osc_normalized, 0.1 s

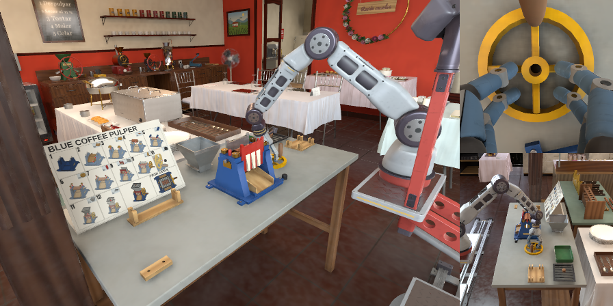R 837 106 22, -8 -32 -95, -97 24 0, 44, tips 19 -30 147, 18 30 147, -18 30 146, -18 -30 147. Base. Camera 108 1061 550, 67 -64 -38, -70 -71 -3

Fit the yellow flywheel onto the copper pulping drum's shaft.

[0.000, 0.000, 0.000, 0.000, 0.000, 0.000, 0.46, 0.000, 0.006, 0.000, 0.000, -0.013, 0.000, 0.000, -0.013, 0.000, 0.000, 0.006, 0.000, 0.000, 0.000, 0.000]
